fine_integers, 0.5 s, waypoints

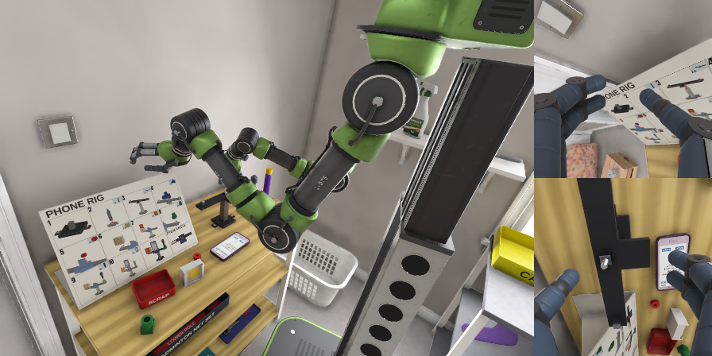R 550 -98 191, -1 0 -100, -97 26 1, 90, tips 0 -54 145, 12 53 146, -12 53 146. L 671 223 382, 87 19 -46, -28 -59 -76, 34, tips 0 26 145, 12 -25 146, -12 -25 146. Base. Camera 70 772 776, 31 -83 -47, -90 -41 13
55033,-9840,19148,19055,-24923,-53,9029,0,-5447,14531,1151,5295,14646,-1152,5291,14644,67051,22273,38168,-20835,8981,-11153,3384,0,2582,14519,1152,-2512,14641,-1151,-2513,14641,0,0,0

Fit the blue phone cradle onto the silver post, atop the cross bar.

52036,-15472,21189,17847,-26505,747,6358,0,-4147,14531,1152,4019,14646,-1151,4016,14645,67056,22279,38195,-20824,8982,-11150,3375,0,2589,14515,1152,-2503,14647,-1151,-2503,14647,-10,35,0
